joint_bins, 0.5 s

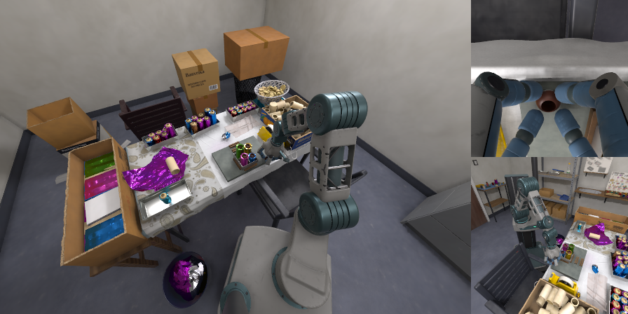R joints 5 -32 30 117 -4 24 -64, 559 178 42, 10 12 -99, -6 99 11, 27, tips 0 -24 157, 22 0 156, 0 22 156, -23 0 156. Torso joints 543. Base. Head 19 54. Camera 9 187 766, 55 19 -81, 32 -95 0

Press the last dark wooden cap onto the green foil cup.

130 127 130 133 128 121 127 49 128 128 128 128 128 128 128 128 128 128 128 128 128 128 128 128 128 128
